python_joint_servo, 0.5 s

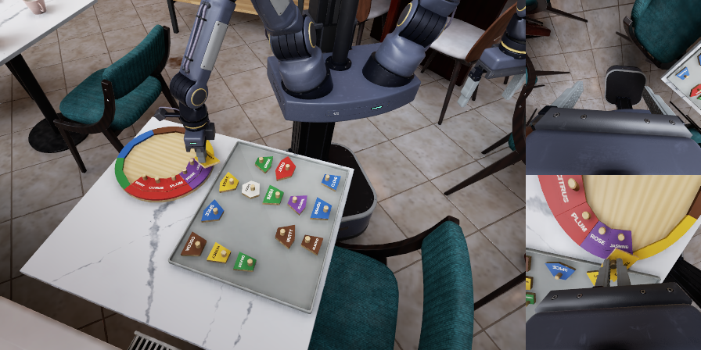R joints 27 21 -33 110 2 34 46, 268 -511 825, 1 0 -100, -97 24 -1, 11. L joints -24 15 -10 100 -18 71 21, 418 171 1025, 0 0 -100, 0 -100 0, 110. Torso joints 478. Base. Camera 944 -488 1532, -62 14 -77, 22 98 0
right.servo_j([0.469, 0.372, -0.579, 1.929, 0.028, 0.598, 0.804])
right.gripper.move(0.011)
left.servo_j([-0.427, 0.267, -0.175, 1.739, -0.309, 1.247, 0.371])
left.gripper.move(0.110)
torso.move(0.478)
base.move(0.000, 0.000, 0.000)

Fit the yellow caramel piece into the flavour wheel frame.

right.servo_j([0.639, 0.367, -0.643, 1.966, 0.184, 0.556, 0.866])
right.gripper.move(0.007)
left.servo_j([-0.427, 0.268, -0.176, 1.738, -0.309, 1.247, 0.371])
